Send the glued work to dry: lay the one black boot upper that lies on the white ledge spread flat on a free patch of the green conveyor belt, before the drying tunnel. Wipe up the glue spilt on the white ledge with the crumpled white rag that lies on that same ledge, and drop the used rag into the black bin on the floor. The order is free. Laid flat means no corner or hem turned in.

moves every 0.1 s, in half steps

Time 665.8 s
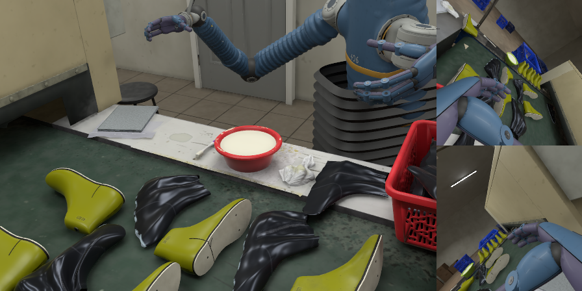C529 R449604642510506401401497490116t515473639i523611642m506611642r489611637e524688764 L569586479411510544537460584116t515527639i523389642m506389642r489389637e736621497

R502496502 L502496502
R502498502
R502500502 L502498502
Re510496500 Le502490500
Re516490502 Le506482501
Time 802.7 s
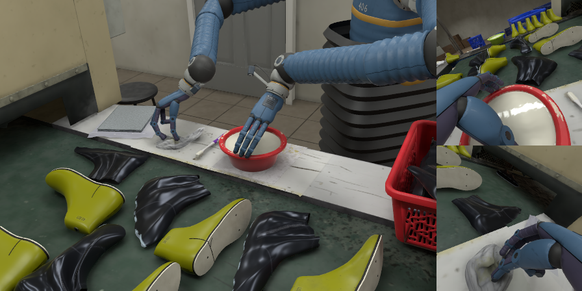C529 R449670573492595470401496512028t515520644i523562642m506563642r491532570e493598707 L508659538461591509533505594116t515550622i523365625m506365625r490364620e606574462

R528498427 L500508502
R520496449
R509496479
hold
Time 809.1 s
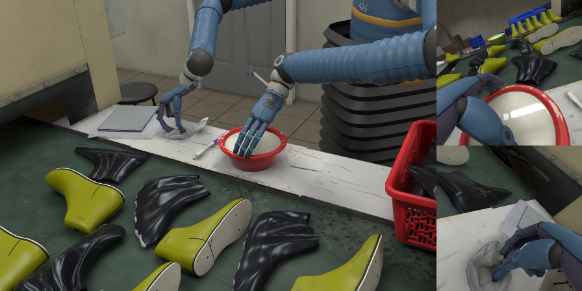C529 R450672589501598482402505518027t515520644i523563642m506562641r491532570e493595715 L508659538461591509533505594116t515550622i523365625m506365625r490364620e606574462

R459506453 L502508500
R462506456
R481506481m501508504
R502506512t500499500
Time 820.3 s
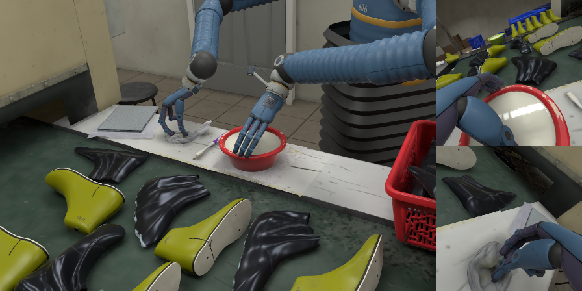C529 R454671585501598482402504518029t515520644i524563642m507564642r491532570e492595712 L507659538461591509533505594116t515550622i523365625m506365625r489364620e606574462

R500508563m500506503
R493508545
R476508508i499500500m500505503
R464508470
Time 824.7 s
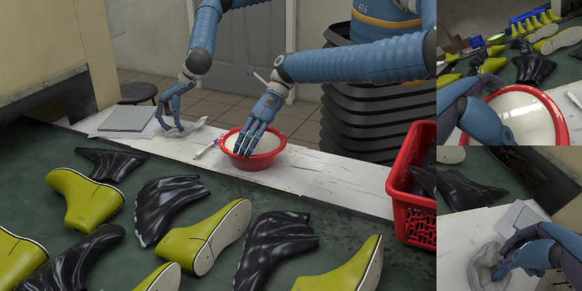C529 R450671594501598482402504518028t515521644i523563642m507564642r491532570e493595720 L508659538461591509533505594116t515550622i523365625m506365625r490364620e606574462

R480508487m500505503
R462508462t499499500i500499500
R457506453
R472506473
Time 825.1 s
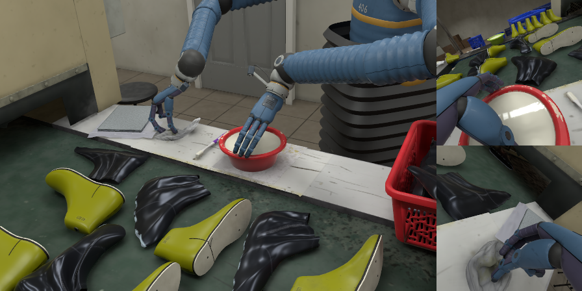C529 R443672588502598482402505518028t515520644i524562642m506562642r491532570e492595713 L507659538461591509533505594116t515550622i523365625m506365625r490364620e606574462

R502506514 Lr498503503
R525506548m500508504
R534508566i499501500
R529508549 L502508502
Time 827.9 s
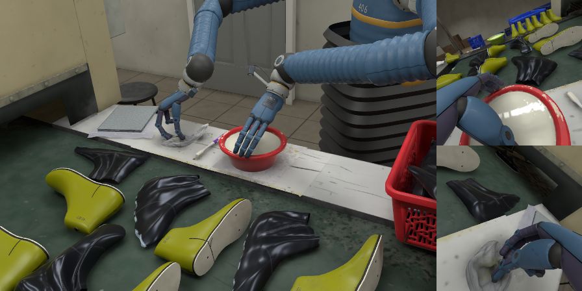C529 R451672575501598482402505519028t514520644i524562642m506563642r491532570e492596701 L508659538461591509533505594116t516550622i523365625m506365625r490364621e606574462

R491506432i500501500
R494506448 Lr498503502
R500506474
R503506492i500500501m501506504
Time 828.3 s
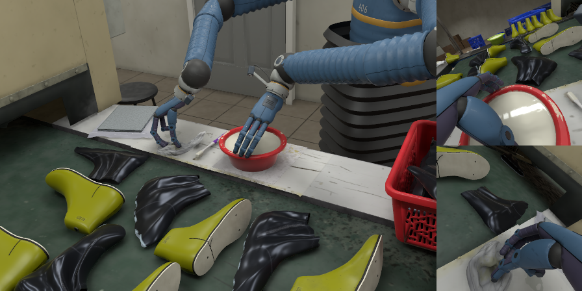C529 R449672565502598482402505518028t515520644i524563642m506563641r491532570e493596691 L507659538461591509533505594116t515550622i523365625m506365625r489364620e606574462

hold
L502508502
hold
Lt496496503
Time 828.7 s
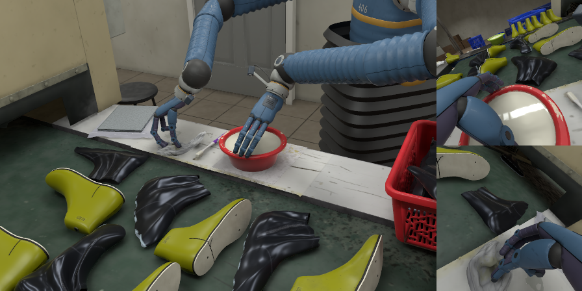C529 R449672565501598482402505518028t515520644i524563642m506563642r491532570e493596691 L508659538461591509533505594116t515550622i523365625m506365625r489364620e606574462

R502506498
hold
hold
Lt497496503
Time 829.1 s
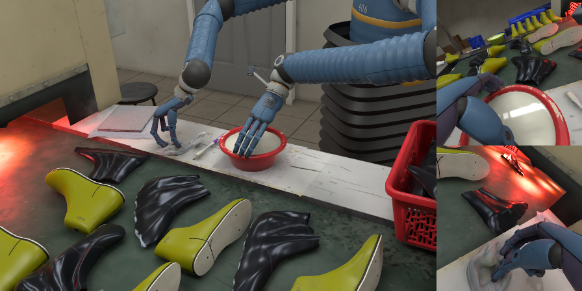C529 R449672564501598482402505518028t515520644i524563642m506563642r491532570e493596690 L507659538461591509533505594116t515550622i523365625m506365625r489364620e606574462

Rt499500500
hold
hold
Rm500506504
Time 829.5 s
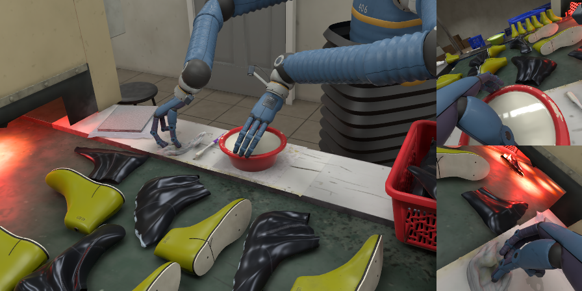C529 R449672564501598482402505518028t514520644i524563642m506563642r491532570e493596691 L507659538461591509533505594116t515550622i523365625m506365625r489364620e606574462

hold
Ri500500499 Lr499503503
Rm500507503
hold
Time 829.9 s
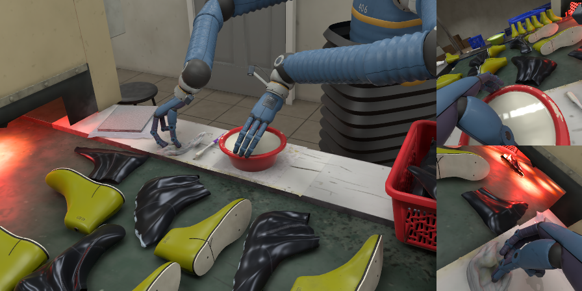C529 R449671564501598482402505518028t514520644i524563642m506563642r491532570e493596690 L508659538461591509533505594116t515550622i523365625m506365625r490364620e606574462

Rt501500500
Ri500500501 Lr498503502
hold
hold
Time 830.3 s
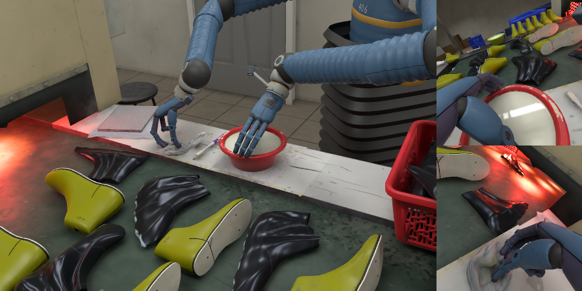C529 R449672564501598482402505518028t515520644i524563642m506563642r491532570e493596690 L508659538461591509533505594116t515550622i523365625m506365625r490364621e606574462

hold
Rm501507504
hold
Lr497503502
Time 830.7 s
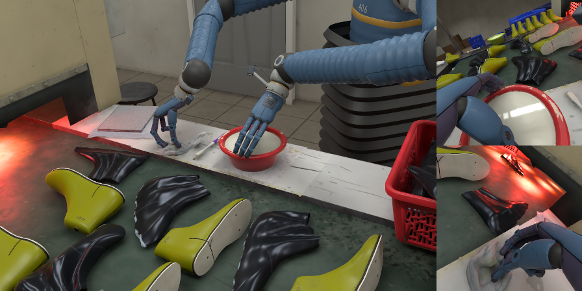C529 R449672564501598482402505518028t515520644i524563642m506563642r491532570e493596691 L508659538461591509533505594116t515550622i523365625m506365625r490364621e606574462

Lt498496503
hold
Rt499500500i500500499
hold
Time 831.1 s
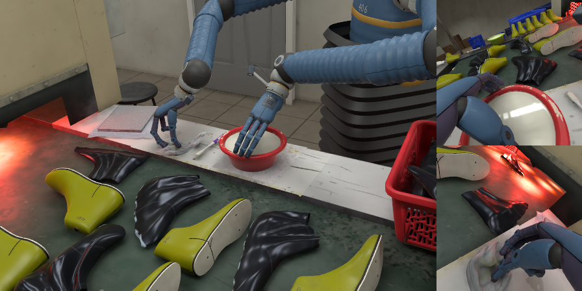C529 R449672564501598482402505518028t515520644i524563642m506563642r491532570e493596691 L508659538461591509533505594116t516550622i523365625m506365625r489364620e606574462

Lt497496503
Lr498503501
hold
hold
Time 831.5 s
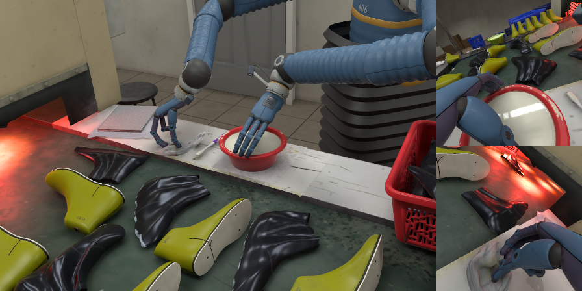C529 R449672564501598482402505518028t515520644i524563642m506563642r491532570e493596691 L508659538461591509533505594116t516550622i523365625m506365625r489364620e606574462

Ri500500501
hold
Lr499503502
hold
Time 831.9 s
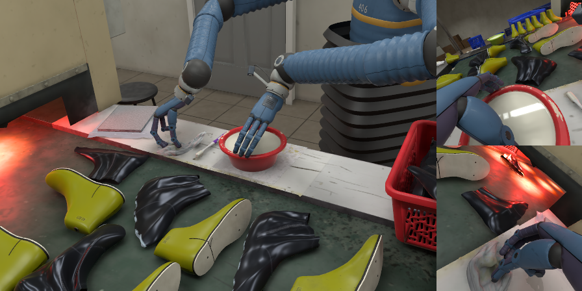C529 R449672564501598482402505518028t515520644i524563642m506563642r491532570e493596691 L508659538461591509533505594116t516550622i523365625m506365625r489364620e606574462

R500508512 Lr499503503
R491508543e498514536
R482508574t501500500e496510562 Lr498503503
R480508590m499507503e498508579
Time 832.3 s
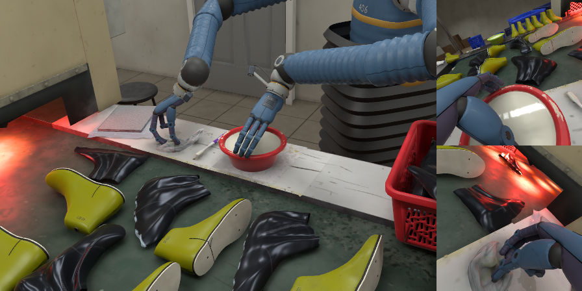C529 R447672572501598482402504518028t515520644i524563642m507563642r491532570e493596698 L508659538461591509533505594116t516550622i523365625m506365625r490364620e606574462

R491508586 Lt496496503
R519508574
R532508566t499500500 L502508500
R514508563
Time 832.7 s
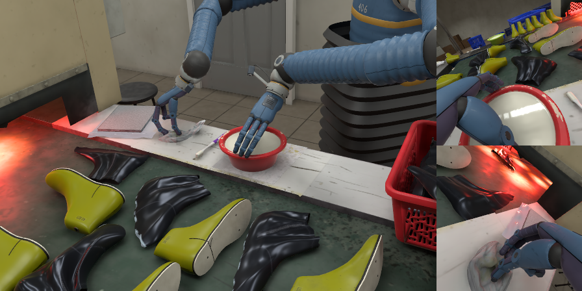C529 R448671586501598482402504518029t515520644i524563643m506565642r491532570e492596714 L507659538461591509533505594116t515550622i523365625m506365625r490364620e606574462

R488508551i500499499 Lt497496503
R464508523m499505503
R455508491m500505503
R463506462
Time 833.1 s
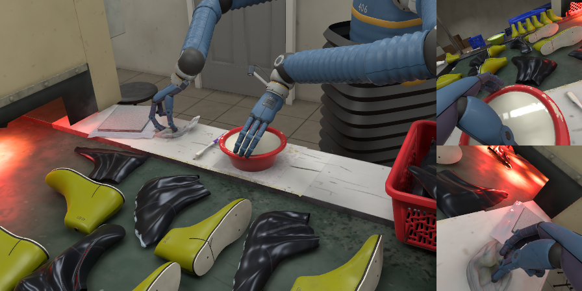C529 R444672593501598482402505518028t515520644i524562642m506562642r491532570e492595717 L508659538461591509533505594116t515550622i523365625m506365625r490364620e606574462

R483506453 Lr497504502
R509506459i500501501m500507504 Lt498496503
R528506478
R540508502 L502508502r498503502
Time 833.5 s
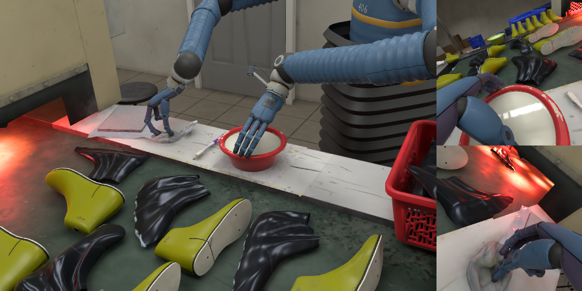C529 R443671585501598482402505518030t514520644i524563642m506566643r491532570e492595710 L507659538461591509533505594116t516550622i523365625m506365625r489365620e606574462

R537508524m501503503
R525510536
R507510535m500502503
R488508526m500502503
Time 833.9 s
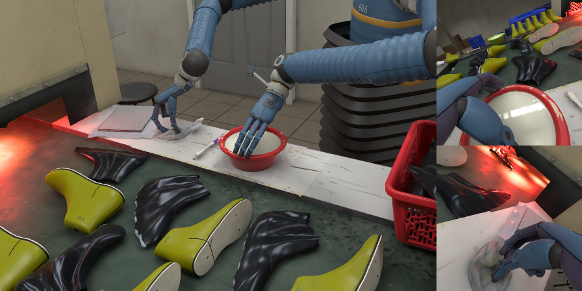C529 R447671590501598482402504518028t514520644i524563643m507564643r491532570e492595716 L508659538461591509533505594116t516550622i523365625m506365625r489365620e606574462

R474508508m499503503 Lt497496503
R469508489 L502508500
R478506472m500508503 Lr499503502
R494506463t501500500i500500499
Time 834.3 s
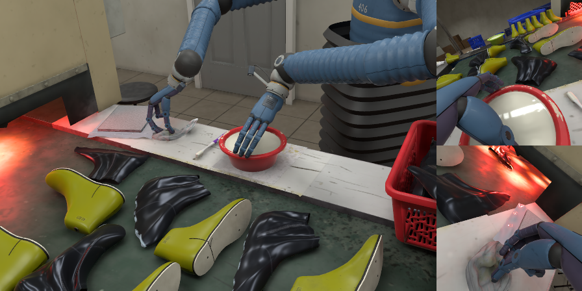C529 R442672590501598482402505518027t514520644i524563642m506560642r491532570e492595713 L508659538461591509533505594116t516550622i523365625m506365625r489364620e606574462

R512506465m500509503
R531506483 Lt496496503
R541508509m500506503
R541508537 L502508502
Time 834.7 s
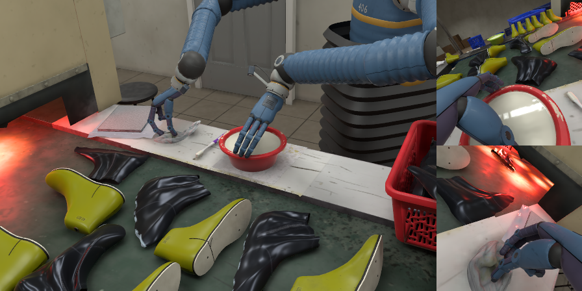C529 R446671585501598482402504518030t515520644i524563642m506566643r491532570e492595711 L508659538461591509533505594116t515550622i523365625m506365625r490365620e606574462

R524508550i500500501
R496508550m500502503
R471508530t499500500 Lr498503502
R454508499m500503503
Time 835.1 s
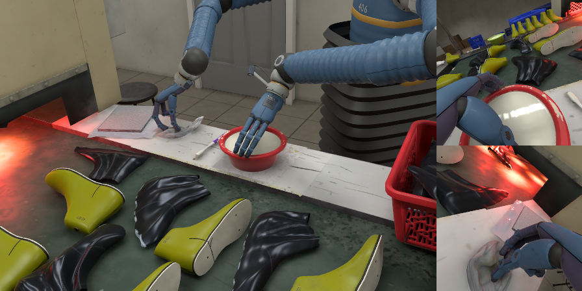C529 R446672593501598482402504518027t515520644i524563642m506561642r491532570e493595719 L508659538461591509533505594116t515550622i523365625m506365625r490364620e606574462

R455506467 L502508500
R474506445m501507503
R501506441m501508503
R532506463 Lr497502502
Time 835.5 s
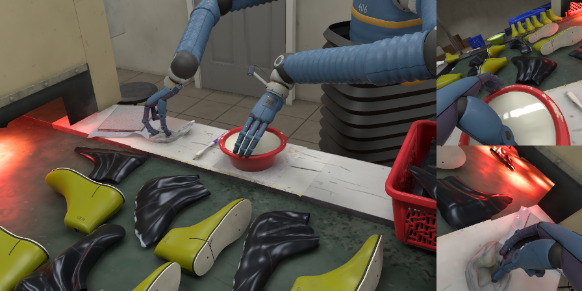C529 R439672586502598482402505518027t514520644i524563642m506561642r491532570e492595708 L507659538461591509533505594116t515550622i523365625m506365625r490364620e606574462

R552506494m500507503 Lt497496504
R554508529m500504503 L502508502
R540508553
R511508558m500502503 L500508502t497496503
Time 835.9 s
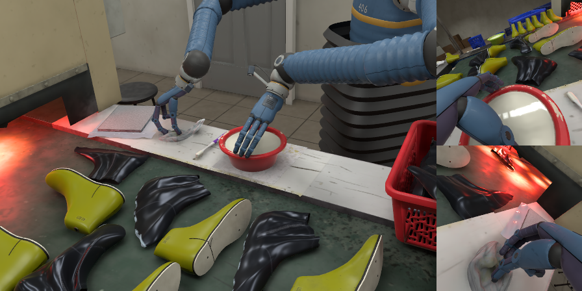C529 R448671587501598482402504518029t514520644i524563643m507566642r491532570e492595714 L508659538461591509533505594116t515549622i523365625m506365625r489364620e606574462

R483508542t501500500m499502503 Lr498503502
R464508512i500500499
R458506485 L502508500
R469506463
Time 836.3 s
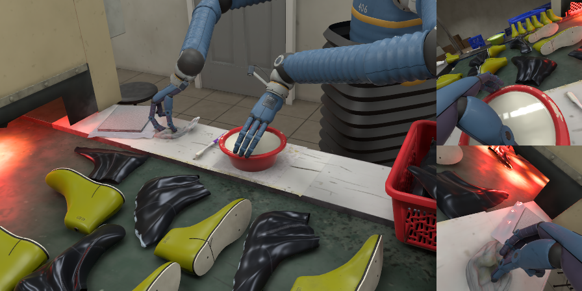C529 R443672591501598482402505518027t515520644i524563642m506560642r491532570e492594716 L507659538461591509533505594116t515550622i523365625m506365625r489364620e606574462

R490506458m500508503
R514506466i500500501
R523506479m501508504
R518508491t499500500m501506503
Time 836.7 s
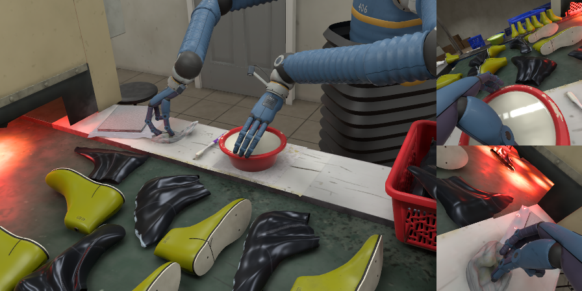C529 R442671585501598482402505519029t515520644i524563642m506564642r491532570e492594710 L507659538461591509533505594116t515550622i523365625m506365625r489364620e606574462

R509508497m501504503 L502508502
hold
Rm501503503
Rm500502503
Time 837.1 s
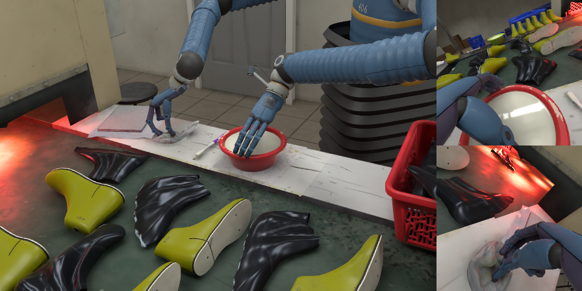C529 R443671584501598482402504518029t514520644i524563643m507565642r491532570e492595709 L507659538461591509533505594116t515550622i523365625m506365625r489364620e606574462

R513508506
R525508518i500499499m500502502
R528510531
R516510537m500501502
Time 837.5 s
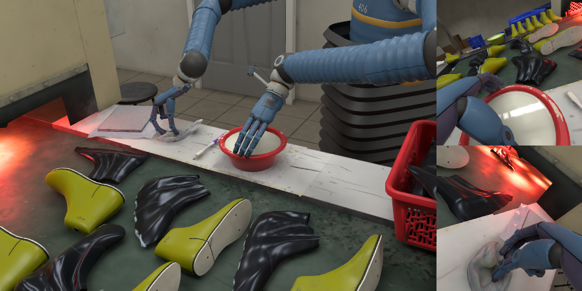C529 R447671587501598482402504518028t514520644i524563642m507564643r491532570e492594713 L508659538461591509533505594116t515550622i523365625m506365625r489364620e606574462

R499508534
R482508522 L502508500
R471506502t501500500m499504502
R469506479m499507503
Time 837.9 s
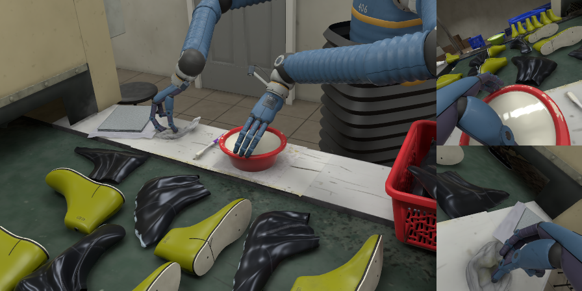C529 R444672591501598482402505518027t514519644i524562642m506560642r491532570e492594716 L508659538461591509533505594116t515550622i523365625m506365625r489364620e606574462

R481506465i500501501
R501506458m500508503
R523506471
R542506492m501507503 L502508502
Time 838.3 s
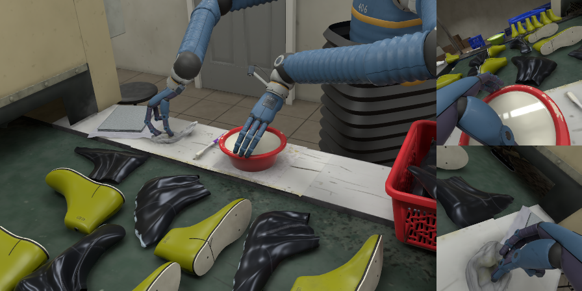C529 R442672585502598482402505518028t515520644i524563642m506563642r491532570e492594709 L507659538461591509533505594116t515550622i523365625m506365625r489364620e606574462

R545508521
R537508546
R516508555m500502503
R484508548t499500500
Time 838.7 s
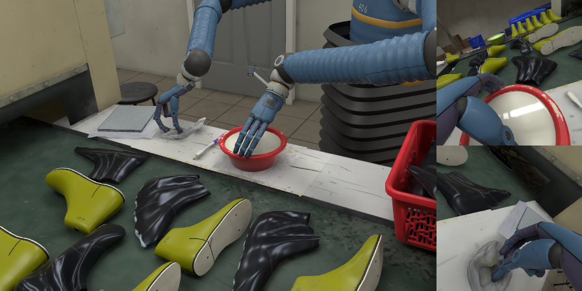C529 R449672591501598482402504518029t515520644i524563643m507564642r491532570e492594717 L508659538461591509533505594116t515550622i523365625m506365625r489364620e606574462

R460508520m500503503
R448506484i499500499 L502508500
R459506453 Le493500503
R485506439e499518429
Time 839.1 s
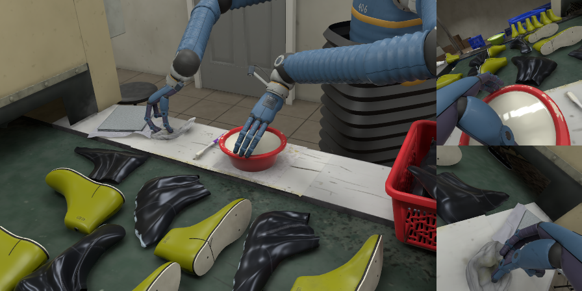C529 R440672589502598482402505518027t514519644i523563642m506561641r491532570e492594713 L508659538461591509533505594116t515550622i523365625m506365625r489364620e606574462

R516506450m500507503
R543506474m500507503 Lr499503502
R553506508i501500500m500506503
R548508540i501499501 L500508502
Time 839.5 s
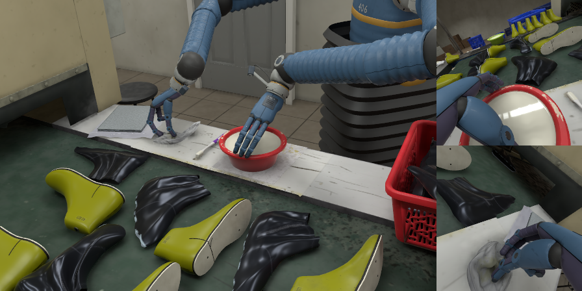C529 R446671584501598482402504518029t514520644i523563642m507566642r491532570e492595709 L508659538461591509533505594116t515550622i523365625m506365625r490364620e606574462

R526508555t501500500m500502503
R498508550
R475508528m499502503 Lr498503502
R463508502 L502508500
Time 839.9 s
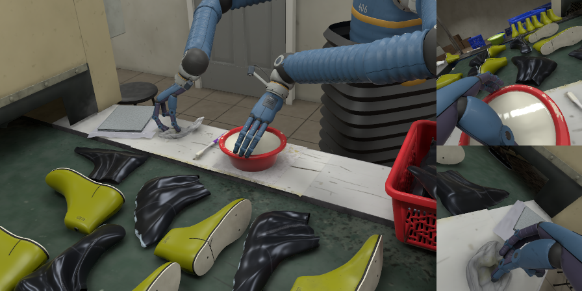C529 R446672592501598482402504518027t515520644i524562642m506561642r491532570e492595718 L507659538461591509533505594116t515550622i523365625m506365625r490364620e606574462

R465506476i500501500
R480506462m500508504
R500506462m501509504
R518506475t499500500 Lr497503503
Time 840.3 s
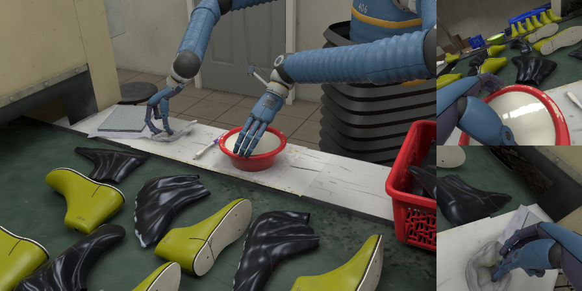C529 R441672586502598482402505519027t515520644i524563642m506561642r491532570e492595711 L507659538461591509533505594116t515550622i523365625m506365625r490364620e606574462

R532508493m501508503
R536508514 L502508502
R530510529 Lr498503502
R514510537m500502502
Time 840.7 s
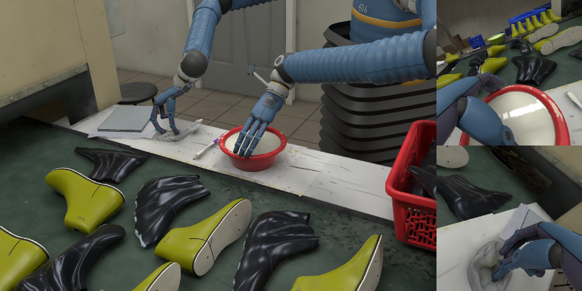C529 R446671587501598482402504518030t514520644i524563642m507567643r491532570e492595714 L508659538461591509533505594116t515550622i523365625m506365625r489364621e606574462

R495508534t500499500m500502502
R477508519m499502503
R468508497t501500500m499503503 L502508500
R468506473i499500499
